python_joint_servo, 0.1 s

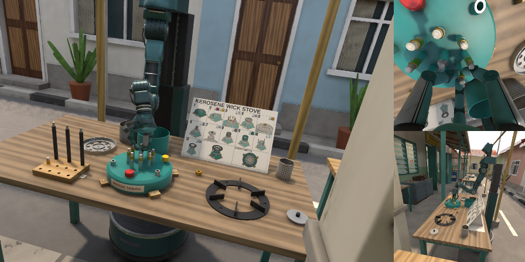R joints -19 13 111 13 -93 160, 435 143 111, -9 -9 -99, -71 -69 13, 10, tips 0 -8 148, 13 8 151, -14 8 151. Torso joints 704. Base. Camera 1309 621 595, -89 -26 -36, -32 94 12
arm.servo_j([-0.340, 0.220, 1.939, 0.228, -1.631, 2.785])
arm.gripper.move(0.010)
arm.move_thumb(0.000, -0.008, 0.148)
arm.move_index(0.013, 0.008, 0.151)
arm.move_middle(-0.014, 0.008, 0.151)
torso.move(0.704)
base.move(0.000, 0.000, 0.000)

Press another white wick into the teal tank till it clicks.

arm.servo_j([-0.337, 0.214, 1.943, 0.230, -1.635, 2.784])
arm.gripper.move(0.007)
arm.move_thumb(0.000, -0.005, 0.147)
arm.move_index(0.012, 0.006, 0.151)
arm.move_middle(-0.014, 0.008, 0.150)
